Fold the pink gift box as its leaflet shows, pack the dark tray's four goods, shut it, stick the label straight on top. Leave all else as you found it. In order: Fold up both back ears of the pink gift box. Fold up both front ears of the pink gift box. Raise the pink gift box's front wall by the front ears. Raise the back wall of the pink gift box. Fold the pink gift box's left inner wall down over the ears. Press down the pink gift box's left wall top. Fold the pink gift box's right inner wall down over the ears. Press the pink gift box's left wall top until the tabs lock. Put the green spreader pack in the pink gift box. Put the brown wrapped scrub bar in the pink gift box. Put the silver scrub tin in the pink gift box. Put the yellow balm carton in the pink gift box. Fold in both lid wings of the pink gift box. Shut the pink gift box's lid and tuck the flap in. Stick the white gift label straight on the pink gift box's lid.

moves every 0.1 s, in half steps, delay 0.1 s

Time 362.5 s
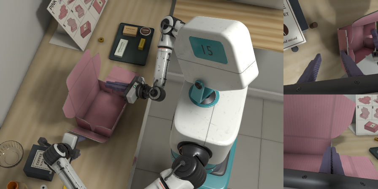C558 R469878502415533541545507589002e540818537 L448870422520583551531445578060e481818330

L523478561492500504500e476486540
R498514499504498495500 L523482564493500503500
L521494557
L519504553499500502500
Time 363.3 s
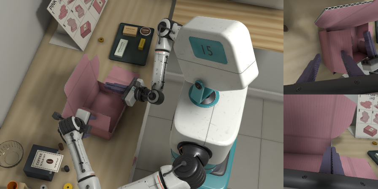C558 R469878501416532543546500589002e539818536 L456868444518587545532451581063e475818345

L508548523484500506500
L503554512480500508493
L500554500476500510500
L497552493471500509484
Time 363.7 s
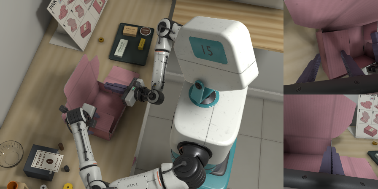C558 R469878501416532543545500589002e538818536 L458878449513593533535465587063e474819357

L497552490467500511500
L496548485465500514500e495488555
L494540488466500513500
L492526487469500512460
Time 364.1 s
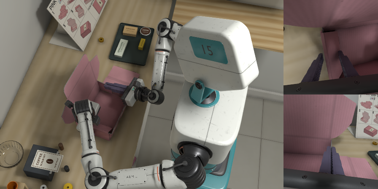C558 R469878501416532543545500589002e538818536 L458885448506599515537484592048e473817365

L493522483477500508460
L491518479488500503490
L489518477494500501490
L491516479496500502490
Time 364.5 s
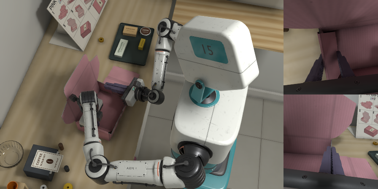C558 R469878500415532542544500590002e538818536 L458887448500600502538498593036e473815373

L492516480494498501490
L493516483496498499490
L494514484
hold
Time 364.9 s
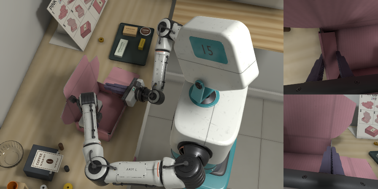C558 R469878500415532541544501590002e539818536 L458887447500600502537498593033e473816372

L496512485496500499490
hold
L495512486496500499490
L495510486496500499490
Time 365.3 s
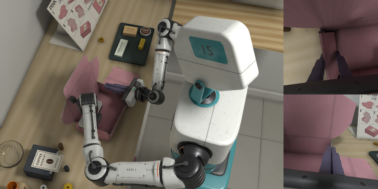C558 R469878500415532541544501590002e538818536 L457887446500600502537498593030e473816372

L497510488496500499490
L497510488496500499490
L495510489496500499490
L497508490496500499506
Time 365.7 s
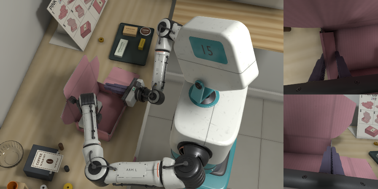C558 R469878500415532541544501590002e538818536 L457887446500600502537499593027e473816372

L497512490496500499506
L497518490497500500506
L499524492497500500506
L497530490496498499506
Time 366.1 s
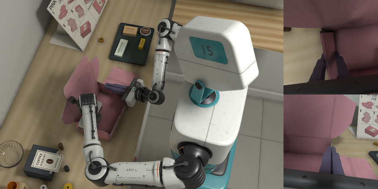C558 R469878500415532541544501590002e538818536 L457888446499600502537499593027e473816372

L499534492497500498506
L499534492
L499528492
hold
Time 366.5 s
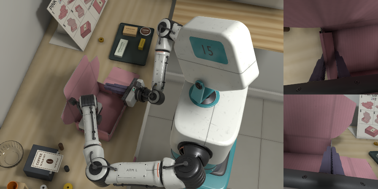C558 R469878500415532541544501590002e538819536 L457890446500600502537499593026e473817372

hold
L497512493498500499506
hold
L499510494498498499506
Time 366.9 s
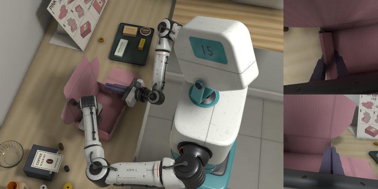C558 R469878500415532541544501590002e538819536 L457892446500600501538499593023e474818372

L499508494498498499506
L498508496498500499506
L500506497498500499506
L500506497498500499506
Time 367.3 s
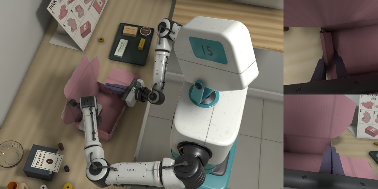C558 R469878500415532541544500590002e538819536 L457892445500600501537499593021e474818372

L500506497498500499506
L500506500498500499506
L500504500500500500490
L500504500500500500491
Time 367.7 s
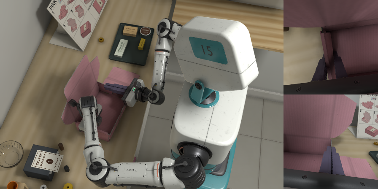C558 R469878500415532542544500590002e539818536 L457892445500600500537500593014e474818372

L502502501498500499494
L502502501498500499495
L500502503500500500495
hold
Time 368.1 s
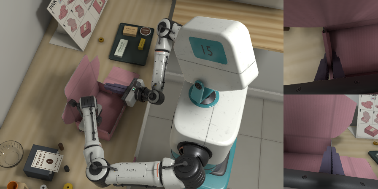C558 R469878500415532542544500590002e539818536 L457892445500600500537500593010e474818372

hold
hold
hold
hold
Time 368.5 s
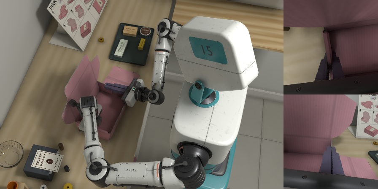C558 R469878500415532542545500589002e539818536 L457892445500600500537500593009e474818372

R499504504498502496534
R499500504
R499498504
hold
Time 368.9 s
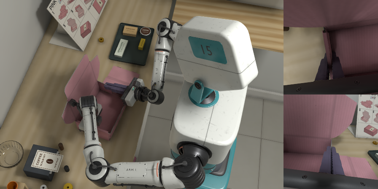C558 R469878501416533543545500589002e539818536 L457892445500600500537500593009e474818372

hold
R500502500500500497500
R506508499494498484500
R513514499487496471500e513460527
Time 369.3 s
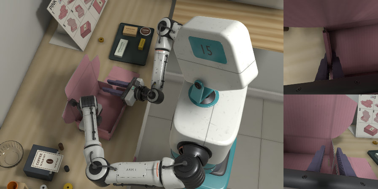C558 R469878501418539541545499589036e539817537 L457892445500600500537500593009e474818372

R514514501484494464500
R514516498483494463500
R515516496483494463500
R515516496484494464500
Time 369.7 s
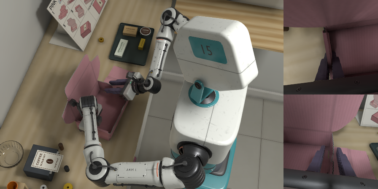C558 R472881500429562533541499591036e542809542 L457892445500600500537500593009e474818372

R515516496484494464500e509458514
R514514498483496466500e507462510
R510508500489498477500e507478507
Re502494501
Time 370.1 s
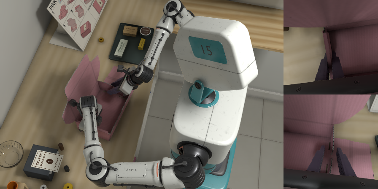C558 R475884500447582521537500593036e545800546 L457892445500600500537500593009e474818372

R500502500
hold
R500502500500500500494 L500502500501500498504
hold
R500500500
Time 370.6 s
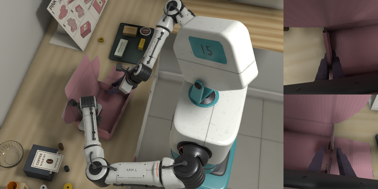C558 R475884500447582521537500593036e545800546 L457892445500600500537500593009e474818372

hold
R498500499500500500494
hold
R500500500500500500494
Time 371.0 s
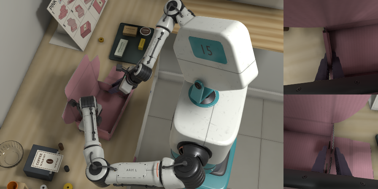C558 R475884500447582521537500593024e545800546 L457892445500600500537500593009e474818372

hold
R500500500500500500494
hold
R500500500500500500496
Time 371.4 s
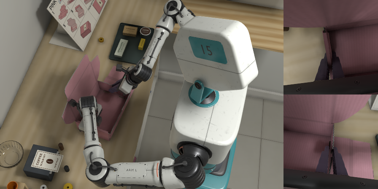C558 R475884500447582521537500593012e545800546 L457892445500600500537500593009e474818372

hold
R500502500500500500497
hold
hold
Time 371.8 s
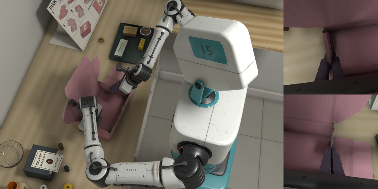C558 R475884500447582521537500593003e545800546 L457892445500600500537500593009e474818372

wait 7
L500502500500500500518
hold
hold
hold
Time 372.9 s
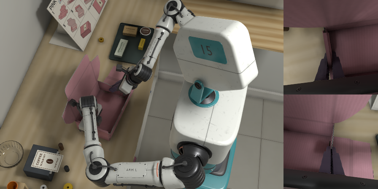C558 R475884500447582521537500593003e545800546 L457892445500600500537500593026e474818372

hold
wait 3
L500500500
R500506500 L502498501
R500512500 L502494504
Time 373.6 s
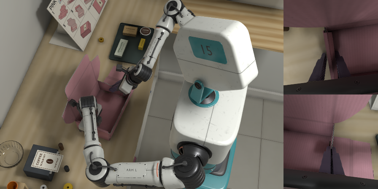C558 R475884500447582521537500593003e545800546 L457892445500600500537500593027e474818372

R500518500 L501490506
R500524503 L499490504
R502528501 L499490504
R503528502 L499490504
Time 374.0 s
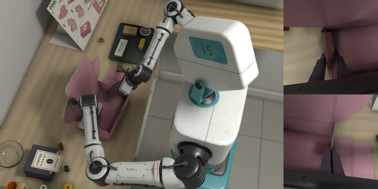C558 R475886499446581521537500593003e545801546 L457891446500600500537500593027e474817373

R503528502500500497504 L499490504
R503528502 L500492503
R503524502 L500496503
hold
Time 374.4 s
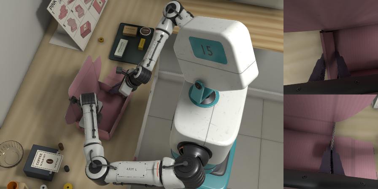C558 R475888499446582521537500593003e545803545 L458888447500600500537500593027e473816373

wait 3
R506514502
hold
hold
R506518502 L498500499
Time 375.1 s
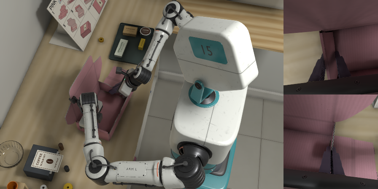C558 R475889499446582521537500593003e545803545 L458888447500600500537500593027e473816373

R506520502
R506522502e495504496
R506522502 L498502499500500500494
L498502496
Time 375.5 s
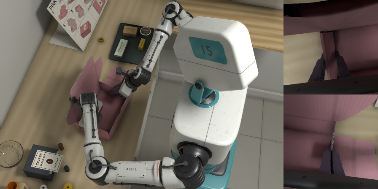C558 R475890499446582521537500593003e544803545 L458888446500600500537500593027e473816373

L497500493
L497500493
L496500495498500499494
hold
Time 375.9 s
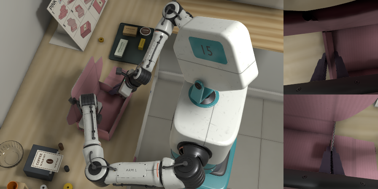C558 R475890499446582521537500593003e544803545 L457888445500600500537500593016e473817372

L498500499500500500494
hold
L498500499500500500496
hold
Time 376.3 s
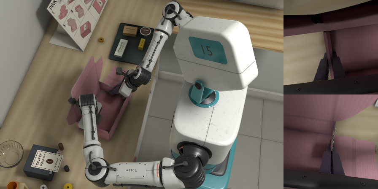C558 R475890499446582521537500593003e544803545 L457888445500600500537500593010e473817372

hold
hold
L499502502500500500497
L499506502
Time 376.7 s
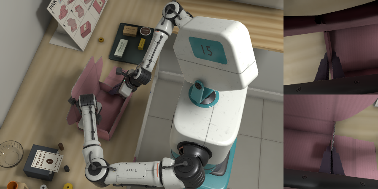C558 R475890499446582521537500593003e544803545 L457888445500600500537500593009e473817372

L499512502
L499518502e500500503
L499524502
L499528502
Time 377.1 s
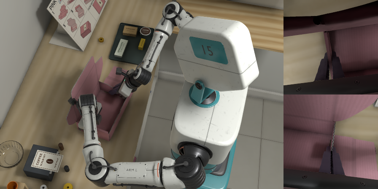C558 R475890499446582521537500593003e544803544 L457889445500600500537500593009e473816372

L500530500
hold
L502520501
hold
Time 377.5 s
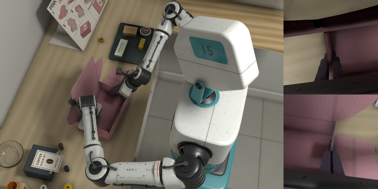C558 R475890499446582521537500593003e544803544 L457891445500600500537500593009e473817372

hold
hold
hold
hold
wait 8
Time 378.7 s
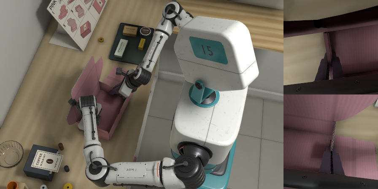C558 R475890499446582521537500593003e544803544 L457891445499600500537500593009e473817372

L503508500498500499518
L503500500
L503498500
hold
L500500500501500498500
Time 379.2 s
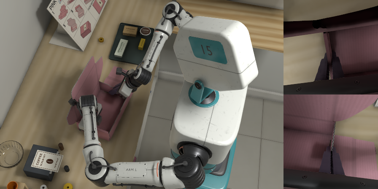C558 R475890499446582521537500593003e544803545 L457891445499600500537501593014e473817372

L500498500
L500490503
L503480507
L501474508
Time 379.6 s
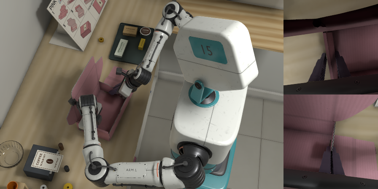C558 R475890499446582521537500593003e544803545 L457888445500600500537500593027e473816372

L501476506500500500496
L500488503
L499502502
L498510499
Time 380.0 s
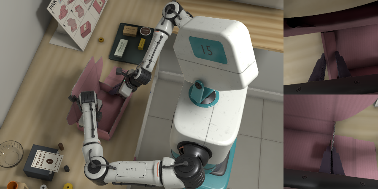C558 R475890499446582521537500593003e544803544 L458885446500600500537500593023e473815373

L498512499
L498514499
L498512499498500499496
L498510499
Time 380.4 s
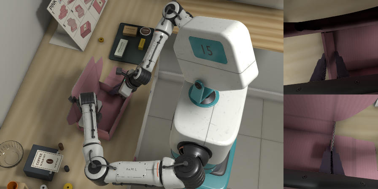C558 R475890499446582521537500593003e544803544 L457887446500600500537500593020e473815372

L500510500499500502496
L500510500
L500508500500500500496
L500508500
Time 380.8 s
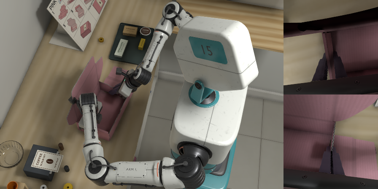C558 R475890499446582521537500593003e544803545 L457889445499600500537501593014e473816373

L502510501501500498497
L500510500
L500512500500500500497
L500512500
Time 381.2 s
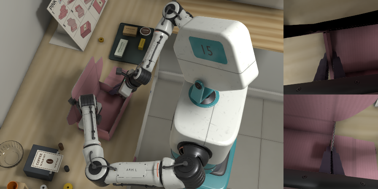C558 R475890499446582521537500593003e544803545 L457890445500600500537500593011e473817372

L500512500500500500497
L500512500
L500514500
L500516500
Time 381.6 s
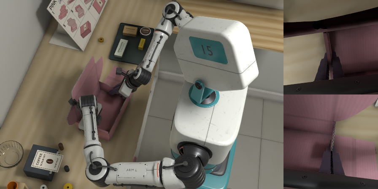C558 R475890499446582521537500593003e544803544 L457891445499600500537500593009e473817372

L501516498
hold
hold
hold
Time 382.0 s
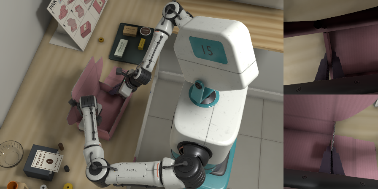C558 R475890499446582521537500593003e544803544 L457891445499600500537500593009e474818372

hold
hold
R504514501500500500490
hold
hold
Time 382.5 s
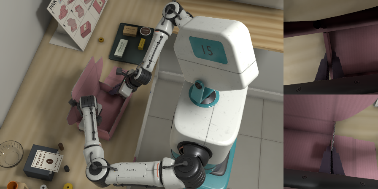C558 R475890499446581521537500593003e544803544 L457892445499600500537500593009e474818372

R504512501500500497527 L501510498
R504504501 L501512498
R503498500 L501516498
R497492500 L501514498500500497495
L501510498501500498495
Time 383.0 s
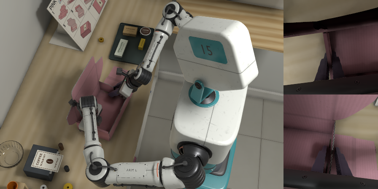C558 R475890499447582521537500593030e544802545 L457892445500600500537500593009e474818372

L501508498500500500495
R503496500
R514468495
R524440490
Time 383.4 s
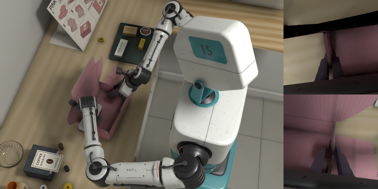C558 R475889499447582521537500593030e544802545 L457892445500600500537500593009e474818372

R527428490e515462513
R526428484502500501470e509462511
R519440464503494507500e491478496
R509454440503486512500
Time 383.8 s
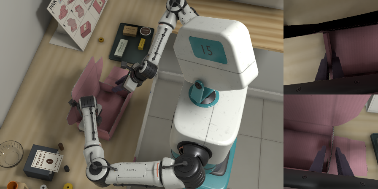C558 R481874497446582521536500593030e547795547 L457892445500600500537500593009e474818372

R498468417506480516500
R489484403506476519500e433520456
R481490400504472522500e436522452
R479494399502470524500e445530453
